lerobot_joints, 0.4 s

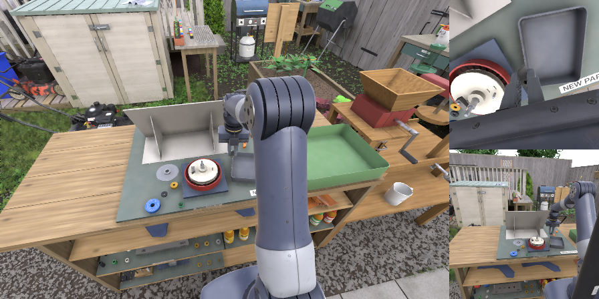R joints 2 40 74 1 66 8, 566 -17 122, 0 1 -100, -19 -98 -1, 12. Torso joints 531. Base. Camera 21 136 690, 70 -15 -70, -22 -98 0
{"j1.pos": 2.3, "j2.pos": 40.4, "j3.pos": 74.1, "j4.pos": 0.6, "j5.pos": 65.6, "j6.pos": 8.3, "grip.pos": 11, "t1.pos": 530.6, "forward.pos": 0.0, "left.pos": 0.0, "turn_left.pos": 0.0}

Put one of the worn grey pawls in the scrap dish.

{"j1.pos": 10.3, "j2.pos": 46.2, "j3.pos": 69.0, "j4.pos": 0.2, "j5.pos": 64.9, "j6.pos": 6.0, "grip.pos": 0, "t1.pos": 530.7, "forward.pos": 0.0, "left.pos": -0.2, "turn_left.pos": 0.0}
